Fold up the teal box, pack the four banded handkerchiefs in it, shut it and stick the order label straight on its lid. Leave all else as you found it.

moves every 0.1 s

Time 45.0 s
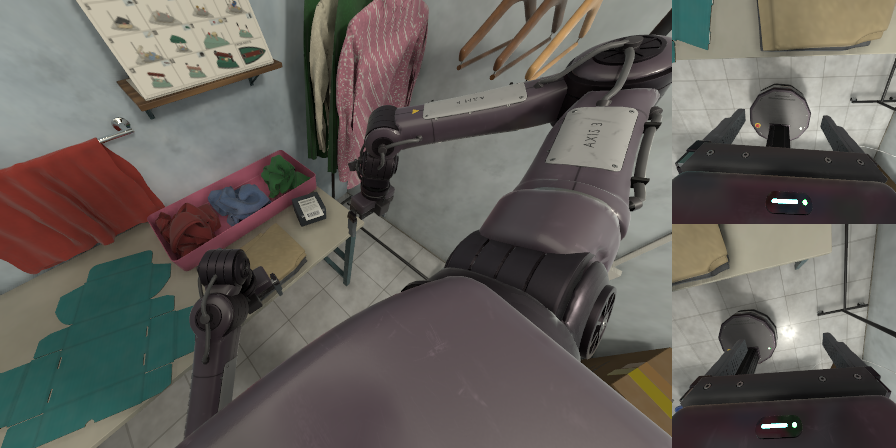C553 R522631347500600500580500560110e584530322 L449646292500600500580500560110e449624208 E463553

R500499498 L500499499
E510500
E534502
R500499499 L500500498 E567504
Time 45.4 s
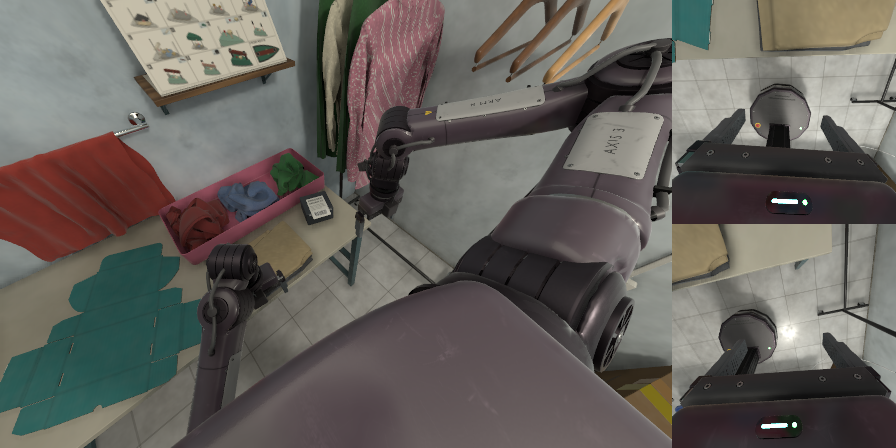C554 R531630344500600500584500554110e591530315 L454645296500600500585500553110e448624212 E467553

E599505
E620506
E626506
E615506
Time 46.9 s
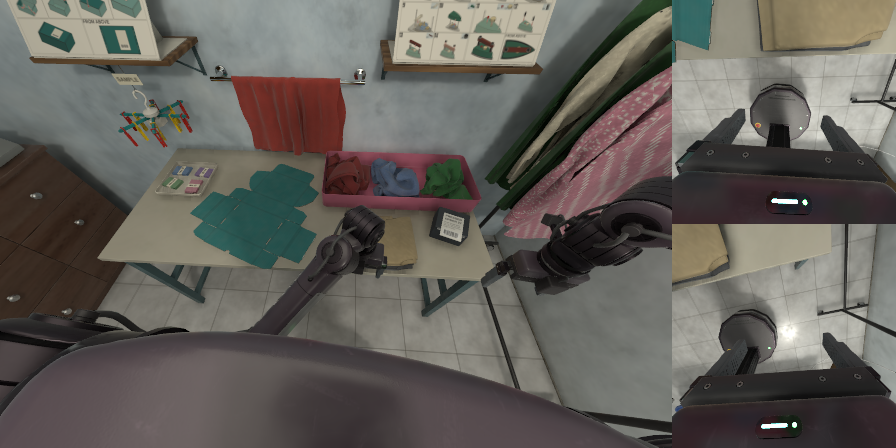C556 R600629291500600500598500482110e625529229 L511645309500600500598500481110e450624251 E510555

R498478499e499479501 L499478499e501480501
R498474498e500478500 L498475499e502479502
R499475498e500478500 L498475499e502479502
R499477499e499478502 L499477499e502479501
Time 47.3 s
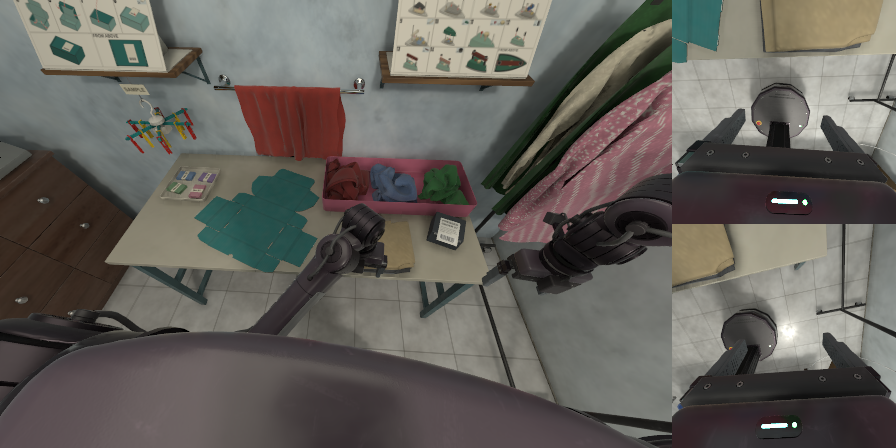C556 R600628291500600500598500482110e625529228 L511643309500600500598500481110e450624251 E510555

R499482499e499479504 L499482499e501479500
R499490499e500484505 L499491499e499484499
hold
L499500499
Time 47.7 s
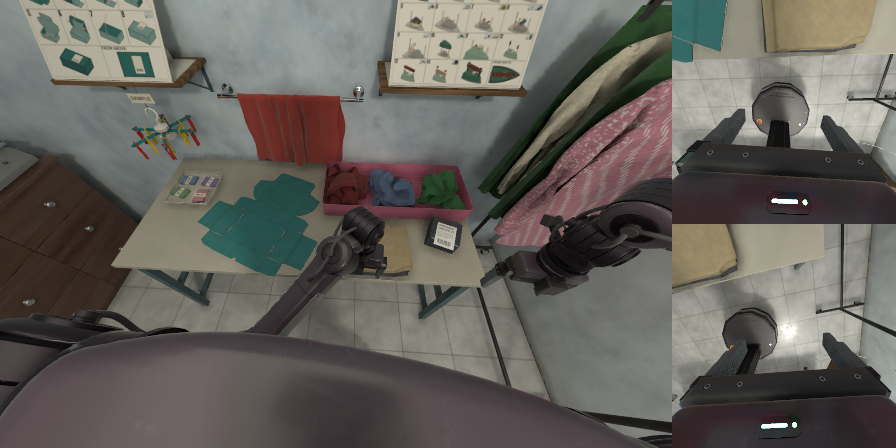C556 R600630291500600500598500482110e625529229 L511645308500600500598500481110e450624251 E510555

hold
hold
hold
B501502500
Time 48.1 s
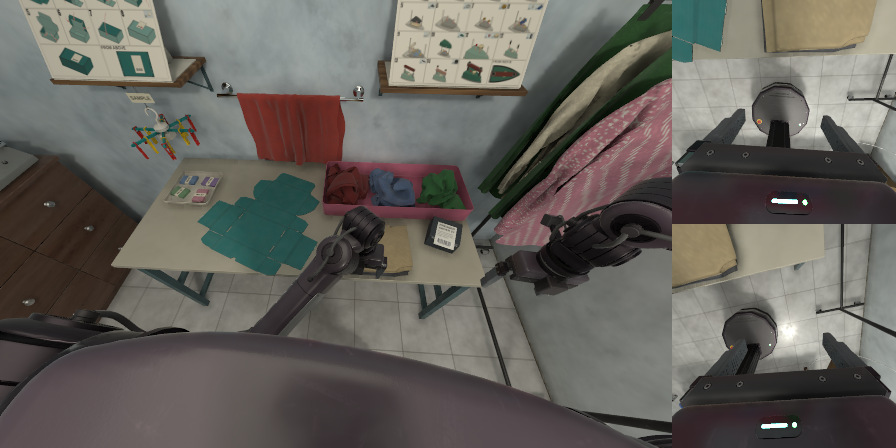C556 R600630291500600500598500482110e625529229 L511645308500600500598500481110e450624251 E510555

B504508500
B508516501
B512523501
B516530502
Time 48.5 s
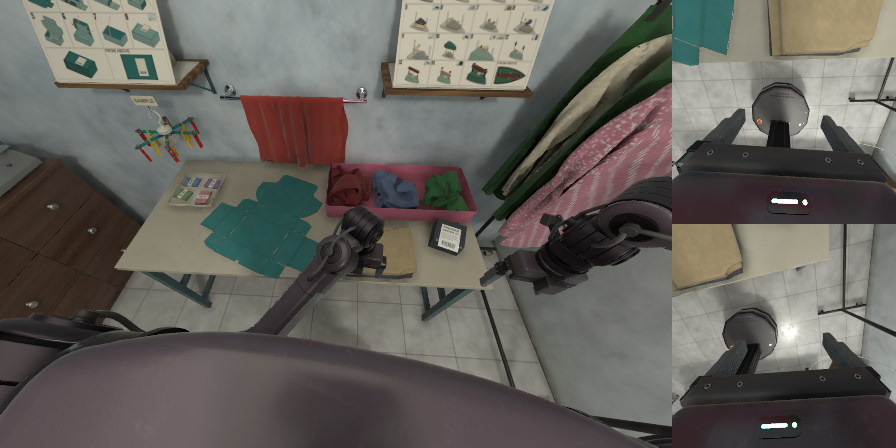C556 R599630292499600500598501482110e623529231 L510645309500600500598500481110e448624252 E510555

B520536502
B522542502
B524547502
B527552502
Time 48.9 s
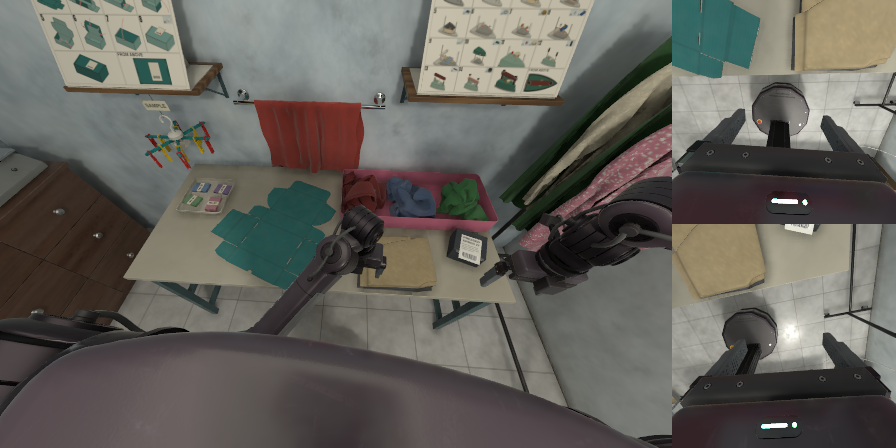C556 R600630292500600500598500482110e624529230 L511645309500600500598500481110e449624251 E510555

B529555502
B530558503
B532561503
B533562503
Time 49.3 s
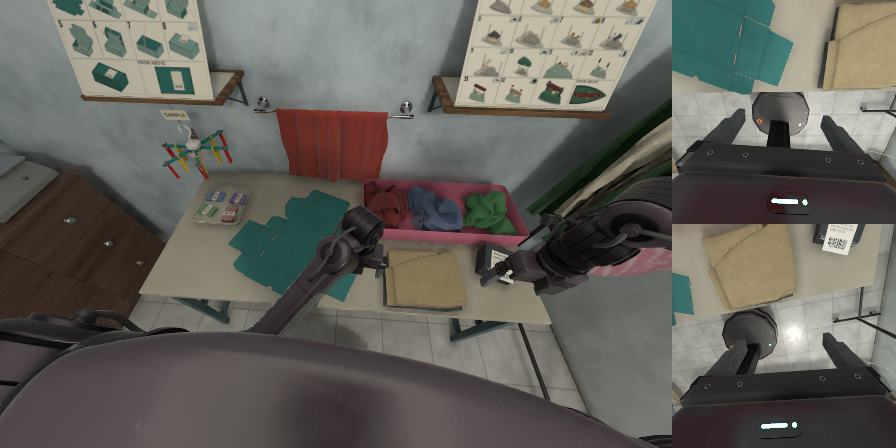C556 R600630292500600500598500482110e622529232 L511645309500600500598500481110e446624253 E510555

B532562503
B532561503
B532560502
B530558502
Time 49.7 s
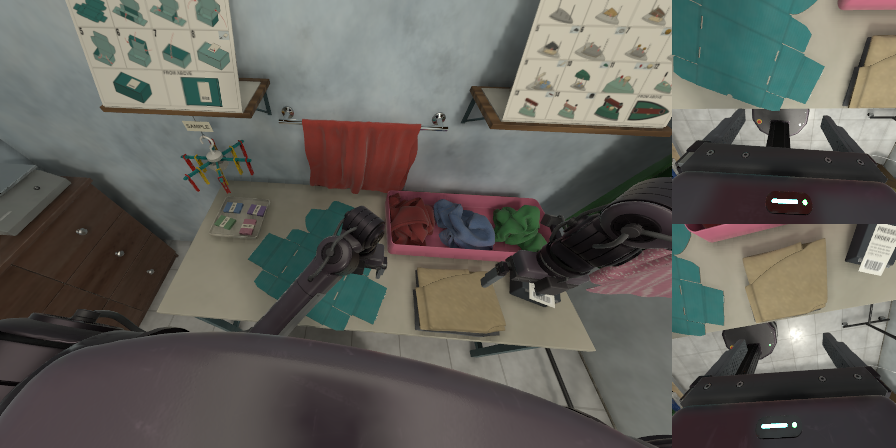C556 R601630291500600500598500482110e625529229 L511645308500600500598500481110e450624251 E510555

B528555503
B527551503
B525546502
B521541502
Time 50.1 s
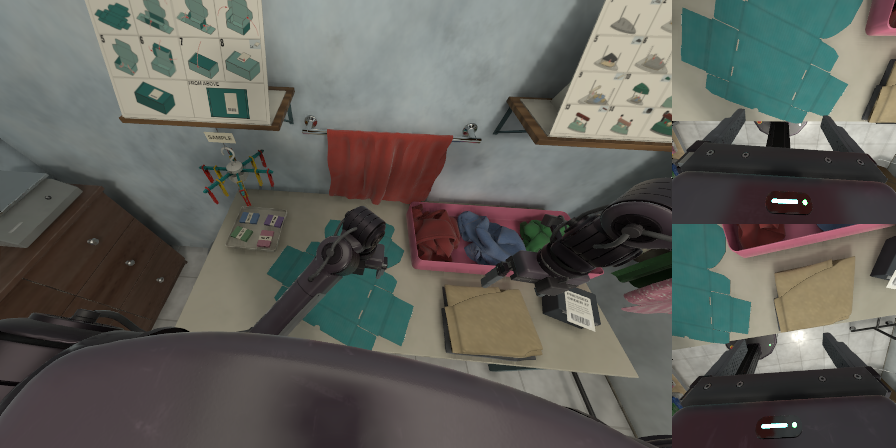C556 R601630291500600500598500482110e626529228 L512645308500600500598500481110e451624250 E510555

B518535502
B515528501
B511521500
B508515501
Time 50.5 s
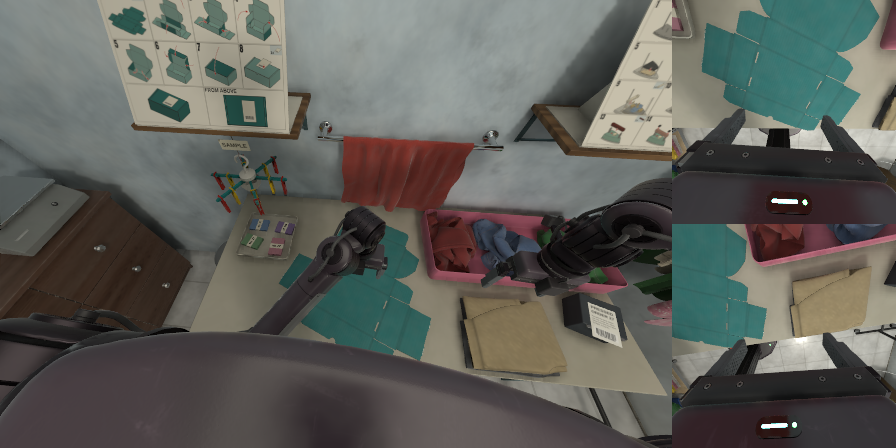C556 R601629291500600500598500482110e625529228 L512645308500600500598500481110e450624251 E510555

B504507501
hold
hold
hold
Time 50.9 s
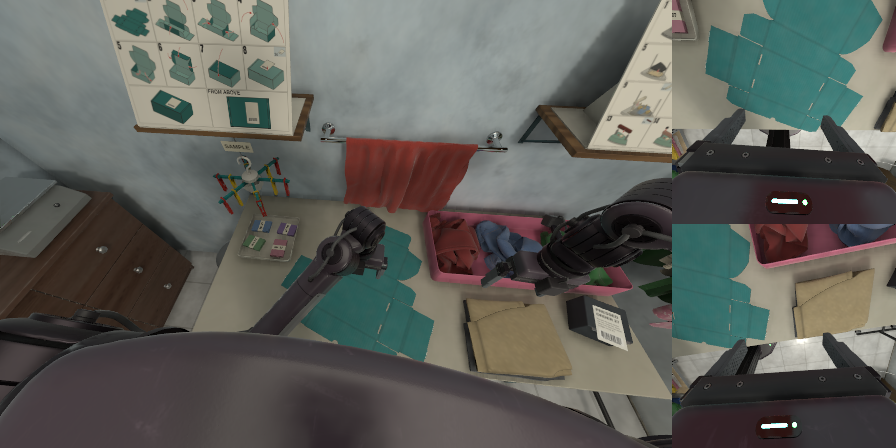C556 R601630291500600500598500482110e625530228 L511645308500600500598500481110e450624250 E510555

hold
hold
hold
hold
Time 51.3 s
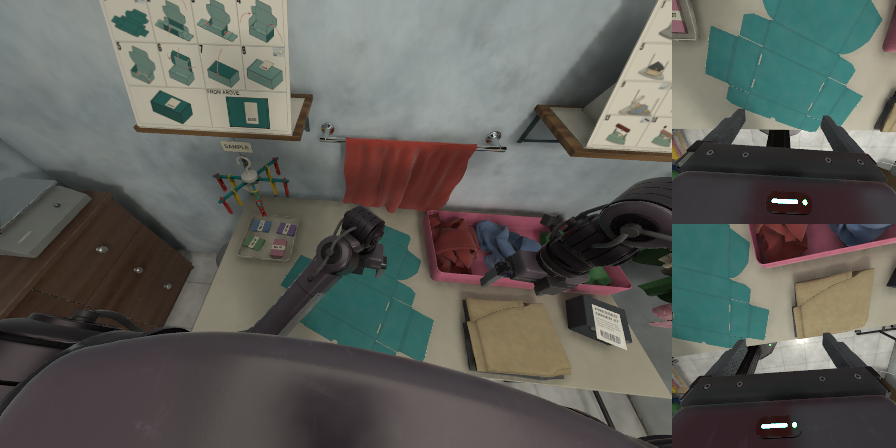C556 R600630291500600500598500482110e625529229 L511645309500600500598500481110e450624251 E510555

hold
hold
R500499499
R503500499501502500500
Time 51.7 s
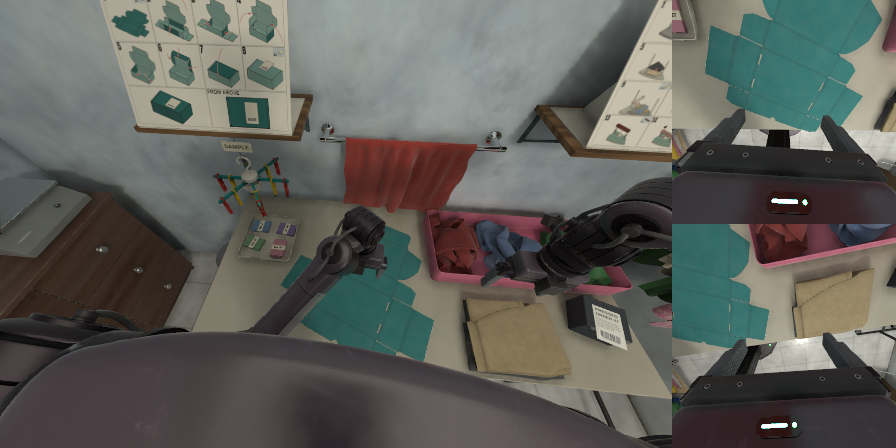C556 R600630292500600500598500482110e625529229 L511645308500600500598500481110e450624251 E510555

R508502499502505500500
R514505499502508500500e503508490
R519508498503511500500e503510487
R523512497504513500500e503516485
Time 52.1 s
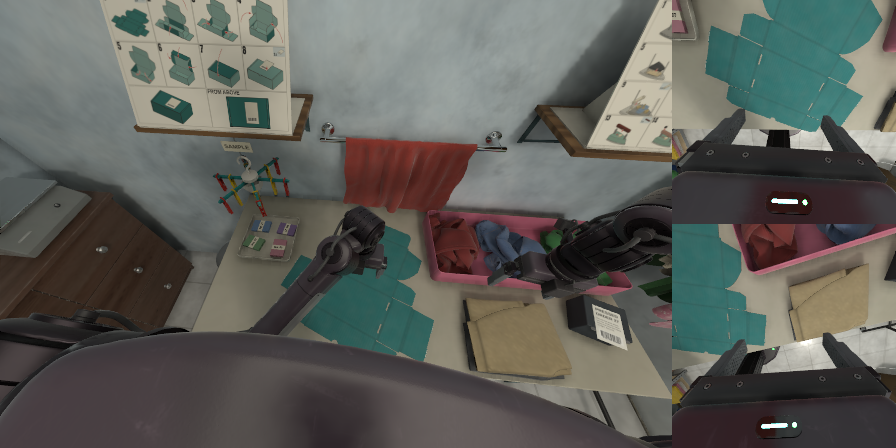C556 R607632291500600503596501471110e626534224 L511645308500600500598500481110e450624251 E510555

R523518495504515501500e504525481
R521524493503516502500e503530481
R516530492502516503500e501534484
R509536493502515504500e499540487
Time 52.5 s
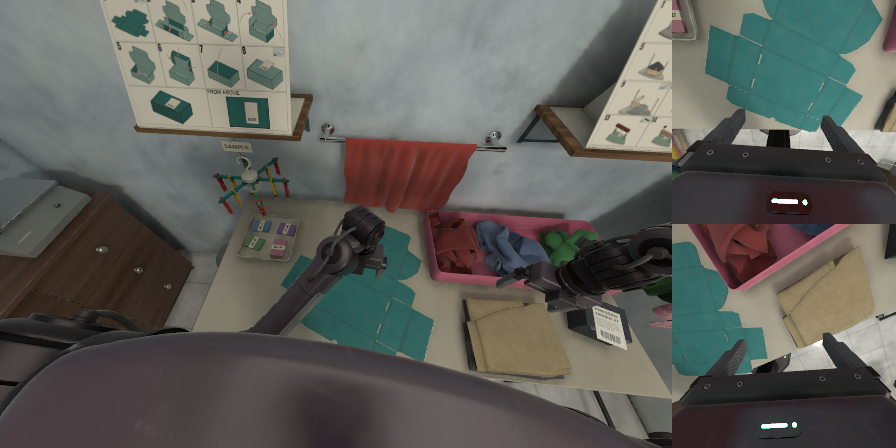C556 R616643290497600508586506449110e627547216 L511645309500600500598500481110e449624251 E510555

R499543494501514504500e497545490
R487547497499512504500e494551498
R475548504499509505500e491553507
R464549509498505505500e488551514
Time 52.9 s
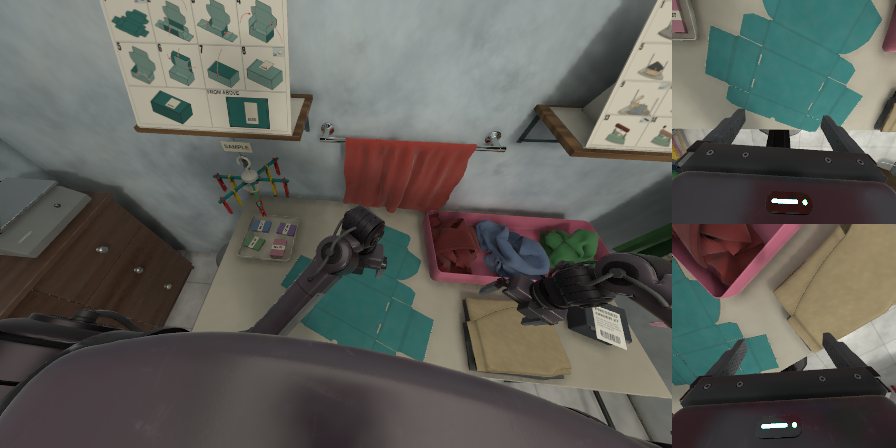C556 R612664289491599509575512435110e625568215 L511645309500600500598500481110e449624251 E510555

R456546513498502504500e485548522
R450541517498499503500e482544528
R447535519498496501500e480538533
R446528521498494500500e479531537
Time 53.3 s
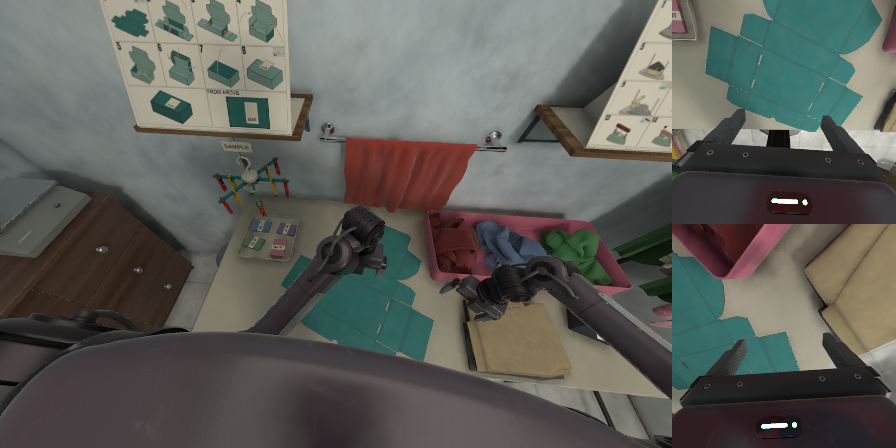C556 R591683297487599505575513435110e618587226 L511645309500600500598500481110e450624251 E510555

R449521522499492499500e479524538
R455515521500491497500e480518537
R461510520500492496500e481513535
R468506518501492496500e482509531
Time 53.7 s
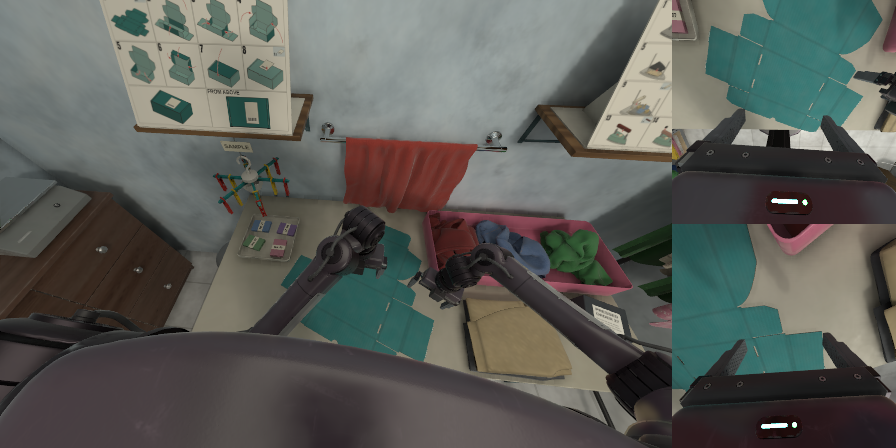C556 R571690306490599502583509444110e609595242 L511645308500600500598500481110e450624251 E510555

R474503515501493496500e485505525
R481501511501495497500e488503520
R488500507501496497500e491501514
R493499503
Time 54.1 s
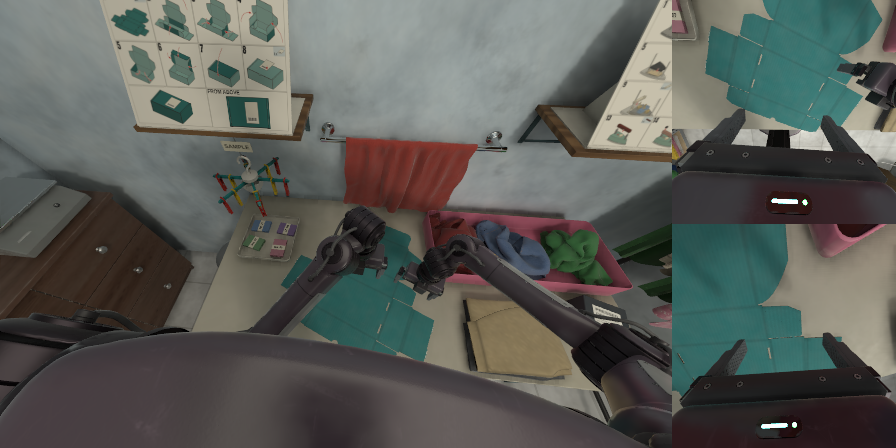C556 R563692312495600502588506452110e604597251 L512645308500600500598500481110e450624251 E510555

hold
hold
hold
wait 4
R499499499 L499500500
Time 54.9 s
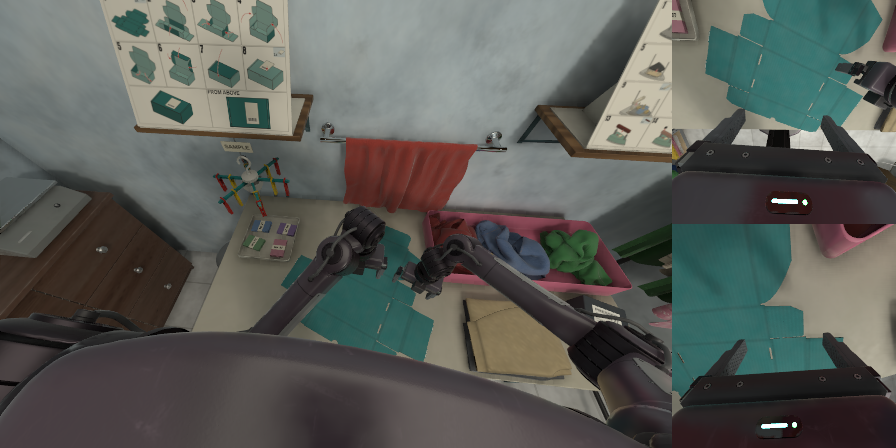C556 R563692312495600502588505452110e604597251 L511645308500600500598500481110e450624251 E510555

L499502503501501500500
L501506510504502501500
L503512518507503503500e500499513
L504518527509505504500e500498516
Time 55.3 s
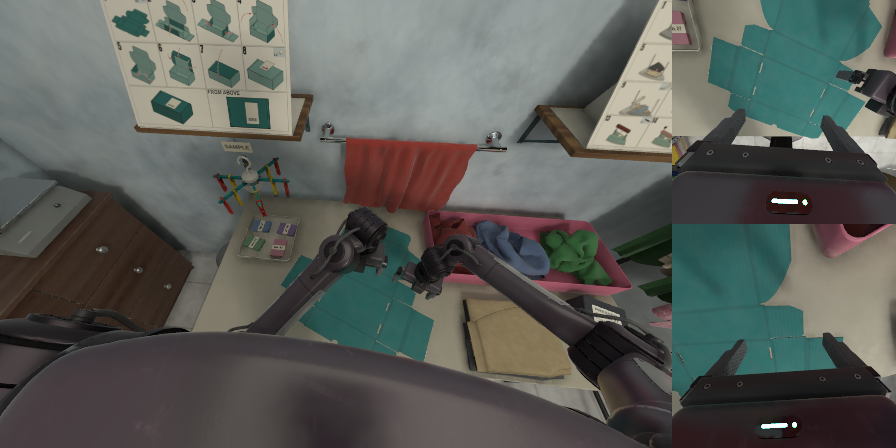C556 R563692312495600502588505452110e604597251 L512647312499600504598502479110e449623254 E510555

L506523533510506503500e499497521
R499499499 L506528538510508503500e497495525
L505532540510510503500e496493528
L503534540509511502500e495491530
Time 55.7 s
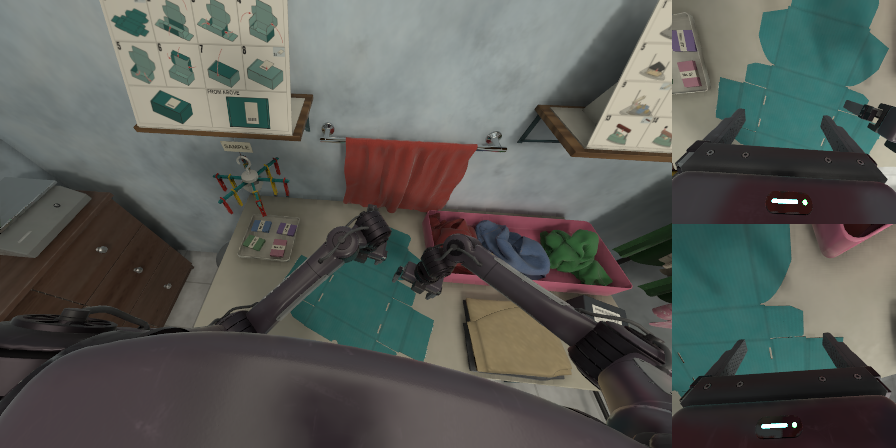C556 R562692312495600503588506452110e604597251 L515660329494598521594513468110e448621264 E510555

L499537538506511500500e495489531
L494538535503511499500e495487532
L488538530499510498500e494486533
L481536523495508498500e495484532
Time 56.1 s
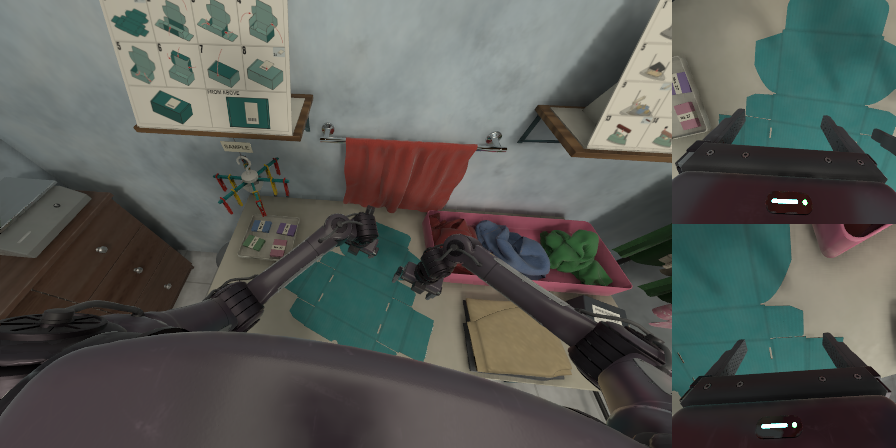C556 R562692312495600502588505452110e604597251 L514677345497597526588515454110e446616277 E510555

L475531516492505497500e495483530
L471525511490503497500e495482527
L469519506489500497500e496482524
L471512501489499497500e497483522
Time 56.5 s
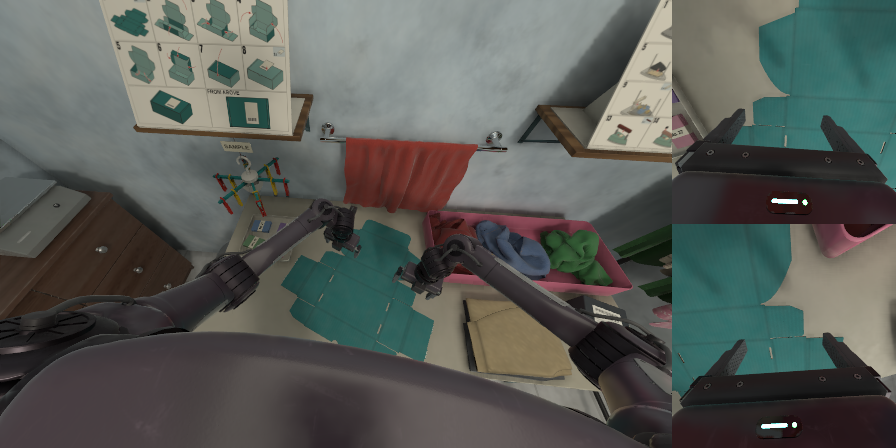C556 R563692312495600503588505452110e604597250 L502689351502599512586505449110e443609288 E510555

R499499499 L473507498489498498500e498485518
L478504497491497498500e500488515
L485501497493497498500e501490511
L491499498
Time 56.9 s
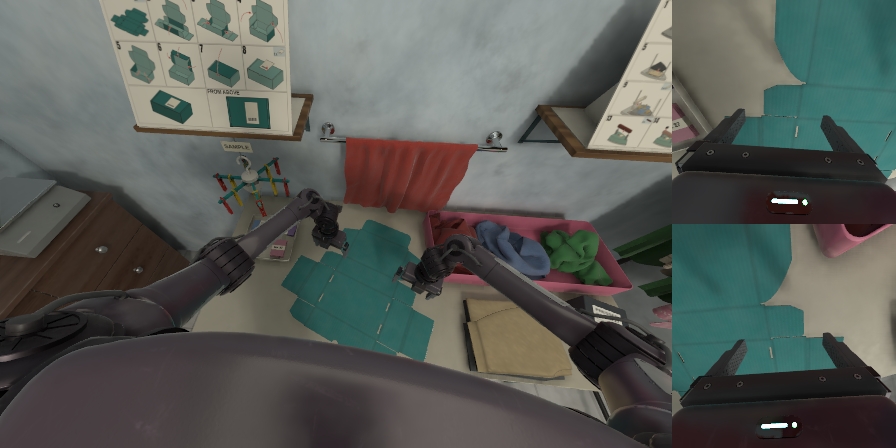C556 R562691312495600502588505452110e604597250 L493692350505600498588495452110e441604294 E510555

L496499499499500500500
hold
hold
hold
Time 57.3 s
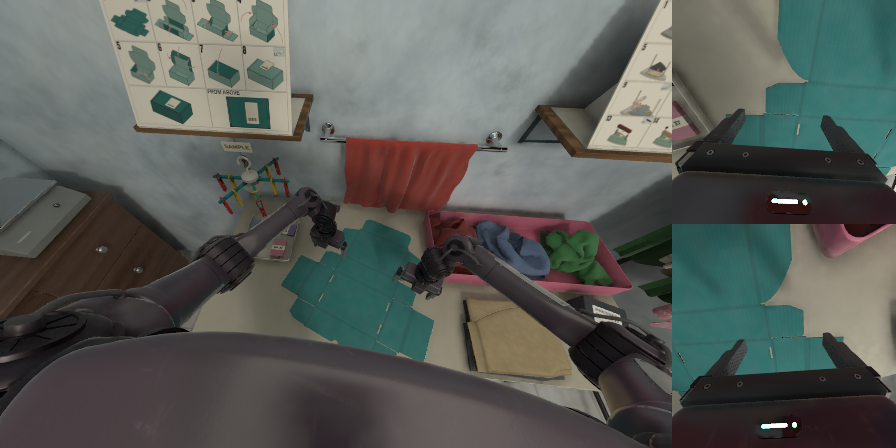C556 R562691312495600502588505452110e604597250 L492692350505600497588494452110e441604294 E510555

hold
hold
L499498498
hold
L498498498
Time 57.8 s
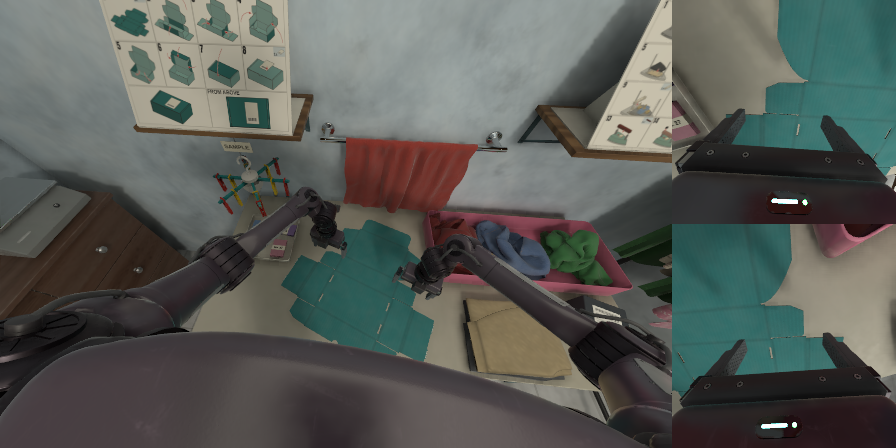C556 R562691312495600502588505452110e604597250 L492692350505600497588495452110e441604294 E510555

hold
hold
hold
R499522499500500500480 L500522498500500500480
R500543498 L501543498
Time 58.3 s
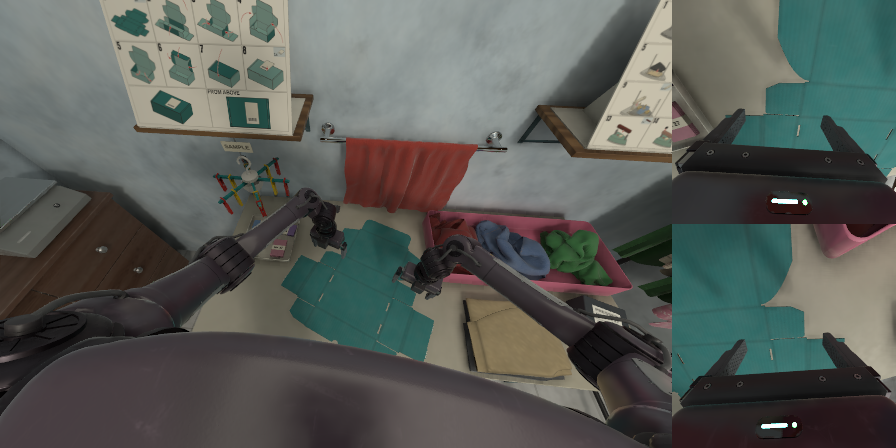C556 R563692312495600503588506452110e603598251 L492692350505600498588494452110e442604294 E510555

R500542498 L500542498
R500530499 L499529500
R499520499 L499520499
R499513498 L499512498
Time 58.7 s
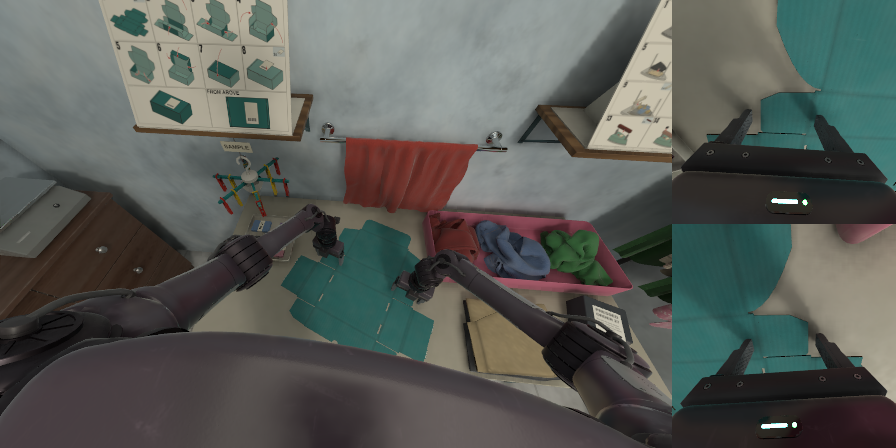C556 R563710311495600502588505452090e597603252 L492710350505600497588495452090e452602295 E510555

R499506499 L498505497
hold
L498504498
hold
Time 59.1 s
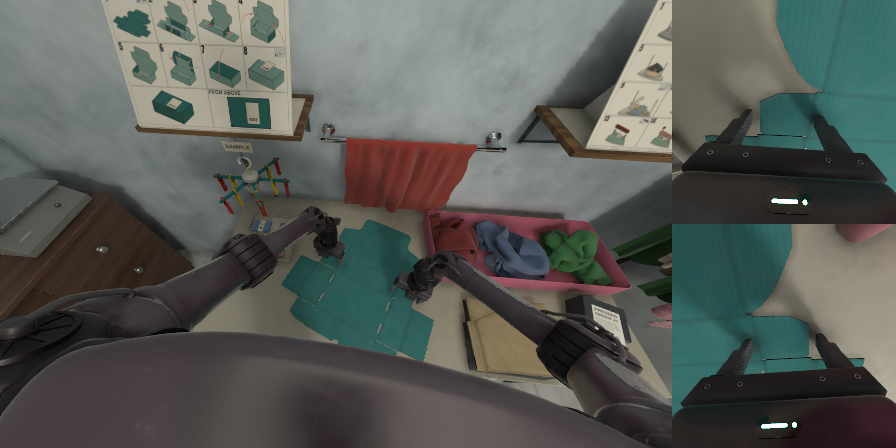C556 R563711313496600502588504452090e596603254 L492711351503600498588496452089e454602296 E510555

hold
R492501502 L505501493
R487499505 L511499490
R486498505 L510499490
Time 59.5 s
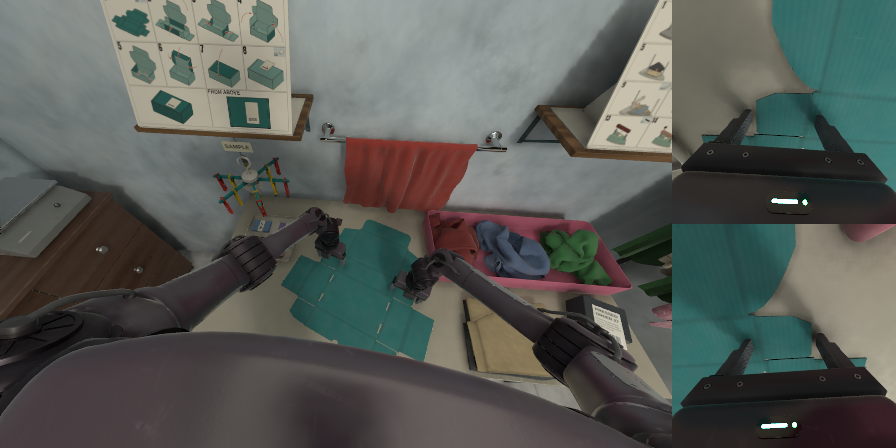C556 R561711313497600501588503452091e595604254 L494711349503600499588497453090e453603295 E510555

R493499503
R494498505502497502500 L499499493499498497500
R492498510502494502500 L494499491499495498500
R489498519502491502500 L486499490498491498500
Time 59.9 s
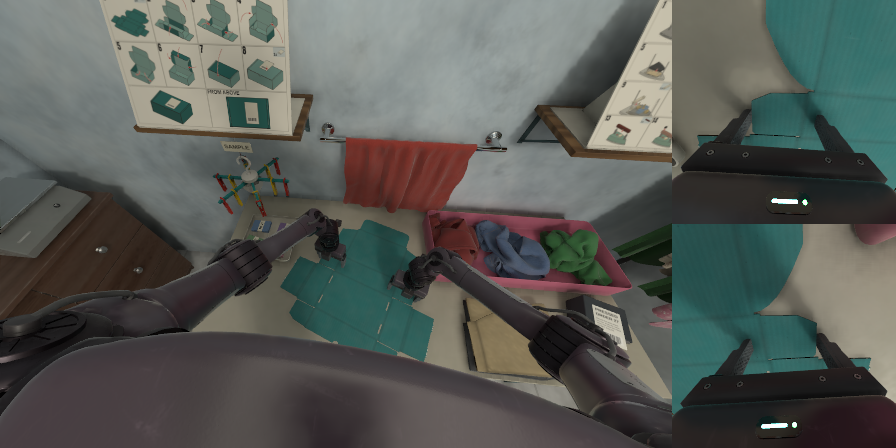C556 R560711315497600501590503456092e593604256 L493711348503600499589497456092e449605293 E510555

R485498526501487502500 L481499489499487498500
R483498529501485502500 L479500488499486498500
R483499527501486502500 L481500488499486498500
R483499522501488503500 L484500488499488499500
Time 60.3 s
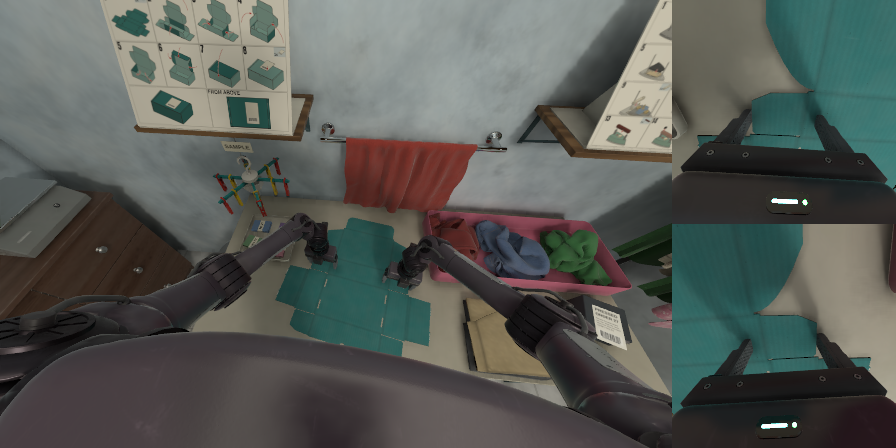C556 R556711324497600501596504474092e586602265 L484711344504600499596496474091e438610287 E510555

R486499515501491502500 L490500489499491499500
R489499512502495503500 L495500494
hold
hold
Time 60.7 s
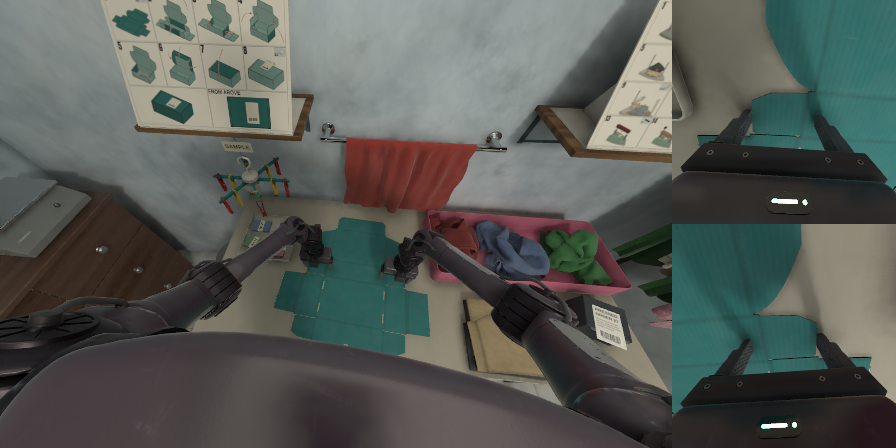C556 R554711328497600500598503481092e582602269 L481711342504600499598496482091e434611285 E510555

hold
R508497499501499504466e511496498 L487498500499500497467e490497502
R521496496502499506460e521494493 L476498501499500495460e482496501
R521498494501499504460 L479498501499500497460
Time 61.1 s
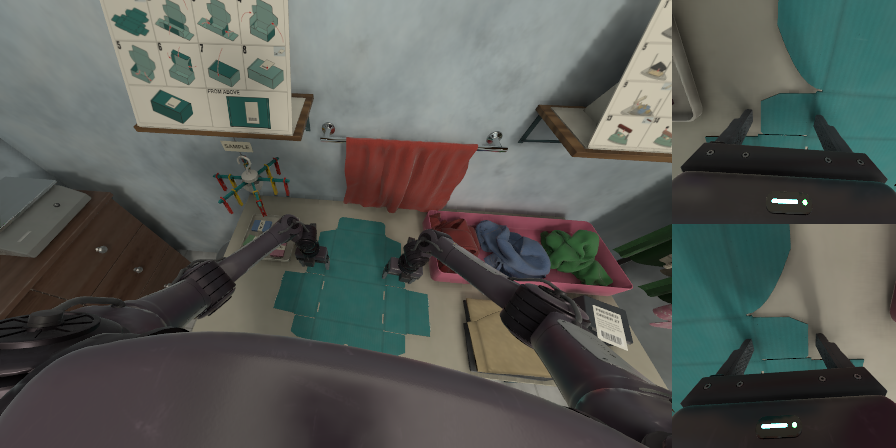C556 R558710327493600501598507481090e587600267 L477710342508600499598492481089e430611284 E510555

L489499499
hold
hold
L500499499
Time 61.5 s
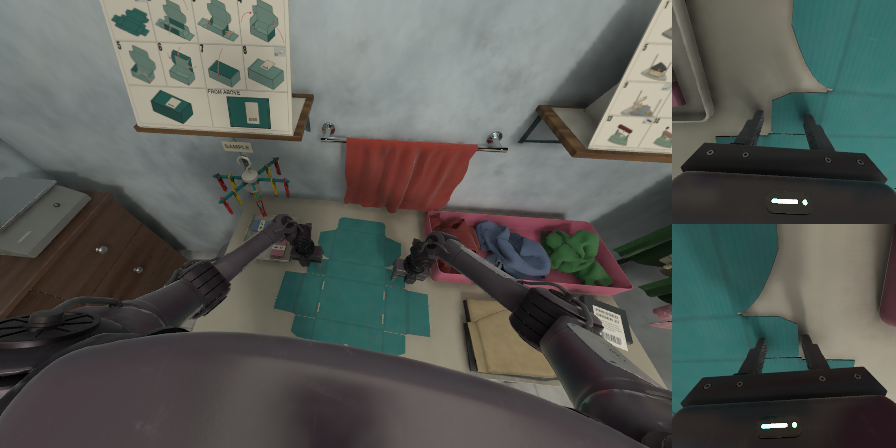C556 R560710326491600501598509482050e588600266 L474710342508600498598491481050e429610284 E510555

hold
hold
hold
R499501499 L500501499
R499502499 L501502499
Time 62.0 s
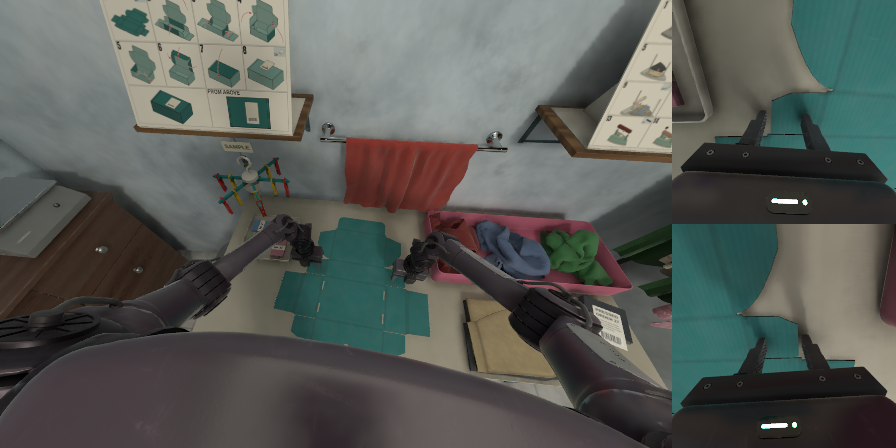C556 R560710326491600501598509482050e588600266 L474710342508600498598491482050e429610284 E510555

R496501499 L504501498
R494501500500500499500 L506501498
R494503500499500497500 L506498498
R496504500499500495500 L506495498
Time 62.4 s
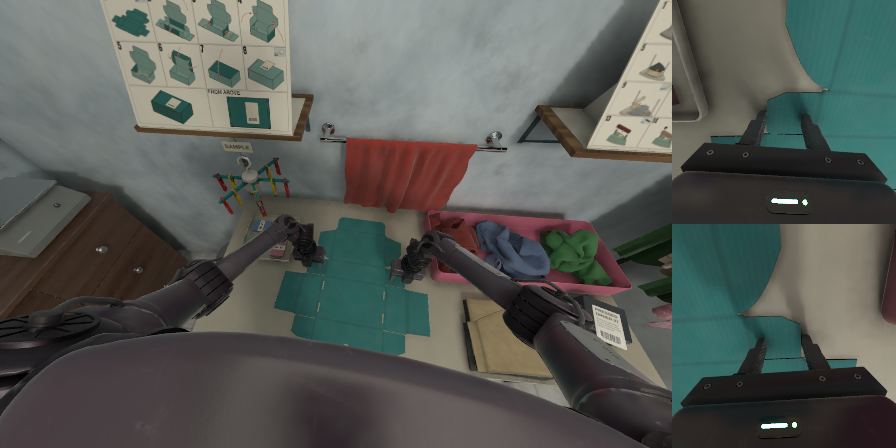C556 R559711327496600500598504482050e586600267 L476710342508600498598492482050e430611285 E510555

R497503500500500497500 L503490499
L505486498
L509481498500500498500
L514477497500500497500
